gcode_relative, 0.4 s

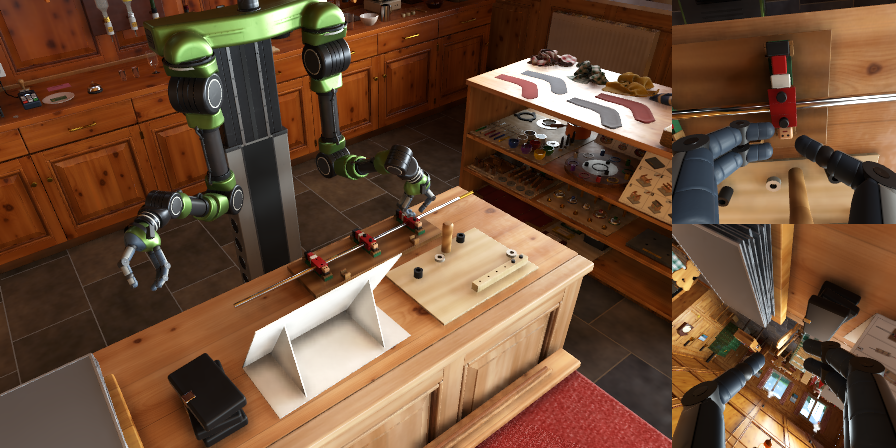R 434 -556 1146, 77 -32 -55, -9 80 -60, 41, tips 0 -30 145, 12 29 147, -12 29 147. L 414 327 957, 0 0 -100, 17 99 0, 20, tips 0 19 129, 12 -18 130, -12 -18 131. Base. Camera 1503 -664 1967, -69 43 -58, 56 83 -6

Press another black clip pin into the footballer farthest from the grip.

T2 G91 G1 X4.8 Y1.0 Z4.0 A0.0 B-0.4 C-0.5 S19.7
